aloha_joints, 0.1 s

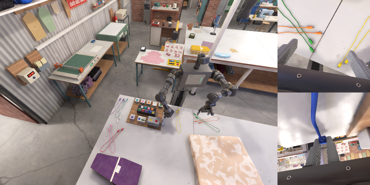R joints 76 36 -125 86 -69 41 152, 307 -300 906, -76 27 -59, -33 -94 0, 14. L joints 105 2 -99 81 -84 16 169, 541 28 1149, 0 0 -100, 0 -100 0, 110. Torso joints 870. Base. Camera 1290 -711 2391, -66 -1 -75, 0 100 -1
[1.829, 0.035, -1.733, 1.413, -1.461, 0.279, 2.942, 1.00, 1.333, 0.632, -2.177, 1.501, -1.203, 0.722, 2.660, 0.12, 0.870, 0.000, 0.000, 0.000]

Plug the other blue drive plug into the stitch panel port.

[1.829, 0.038, -1.732, 1.417, -1.461, 0.278, 2.945, 1.00, 1.439, 0.708, -2.147, 1.666, -1.212, 0.719, 2.730, 0.00, 0.871, 0.000, 0.000, 0.000]
